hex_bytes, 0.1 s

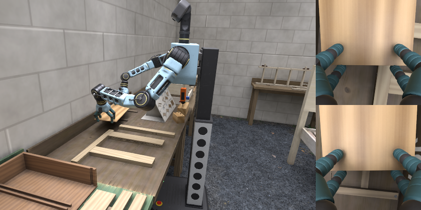R -263 508 1555, -6 92 -38, -99 0 16, 75, tips 19 -46 131, 19 46 131, -19 46 131, -19 -46 131. L -313 508 1239, 6 93 37, 99 0 -16, 76, tips 19 46 131, 19 -46 131, -19 -46 131, -19 46 131. Base. Camera 1376, 1 31 95, 100 -4 0

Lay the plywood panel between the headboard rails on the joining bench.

80080080080080080053F8008008008008008008008008008008008008008008008008008005278008008008008008008008008008008008007F680D819
